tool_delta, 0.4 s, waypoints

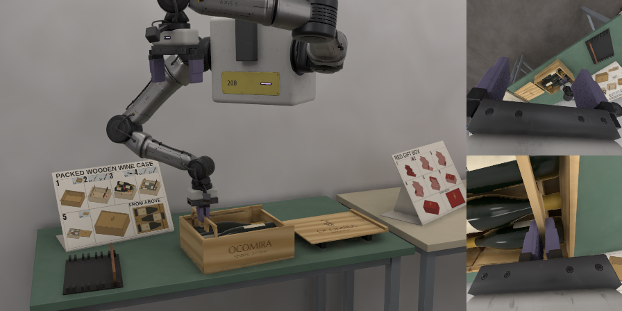R -117 601 1806, 1 100 -3, -93 -1 -38, 8. L -128 85 1247, 0 100 0, -85 0 52, 94. Base. Camera 748, -1 21 98, 100 2 0

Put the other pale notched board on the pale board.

R501500524500497500493 L500500500 B500500500
